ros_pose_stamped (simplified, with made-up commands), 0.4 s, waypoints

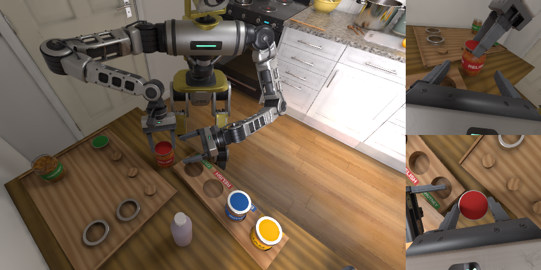R 390 -170 102, 38 6 -92, 16 -99 0, 65. L 383 -94 74, 11 -96 -27, -99 -11 0, 101. Base. Camera 828 -77 674, -65 8 -76, 7 100 4
right_pose: {position: {x: 0.3904, y: -0.1696, z: 0.1016}, orientation: {x: -0.977, y: -0.078, z: -0.197, w: 0.016}}
right_gripper: {position: 0.0649}
left_pose: {position: {x: 0.3833, y: -0.0937, z: 0.0735}, orientation: {x: 0.593, y: -0.530, z: 0.451, w: 0.405}}
left_gripper: {position: 0.1011}
base: {forward: 0.0000, left: 0.0000, turn_left: 0.000}

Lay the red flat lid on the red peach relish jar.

right_pose: {position: {x: 0.3900, y: -0.1698, z: 0.1003}, orientation: {x: -0.977, y: -0.082, z: -0.197, w: 0.017}}
right_gripper: {position: 0.0979}
left_pose: {position: {x: 0.3832, y: -0.0937, z: 0.0736}, orientation: {x: 0.593, y: -0.530, z: 0.451, w: 0.405}}
base: {forward: 0.0001, left: -0.0001, turn_left: 0.000}
